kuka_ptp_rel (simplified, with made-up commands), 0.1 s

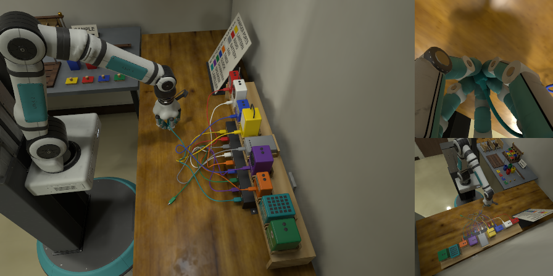R joints -17 8 122 4 52 120, 451 133 51, -5 4 -100, -26 -96 -3, 7, tips 0 -19 144, 10 -5 148, 6 6 146, -6 5 146, -13 -4 147. Torso joints 470. Base. Camera 509 -632 906, 9 62 -78, 99 -13 1

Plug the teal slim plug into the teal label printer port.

PTP_REL {A1 1.71, A2 -2.34, A3 2.63, A4 -0.15, A5 -0.41, A6 0.02}
GRIP(0.1)
SET_middle({middle_x 0.0, middle_y -0.2, middle_z -1.2})
SET_ring({ring_x 1.1, ring_y -0.1, ring_z -1.1})
SET_little({little_x 1.1, little_y 0.1, little_z -1.1})
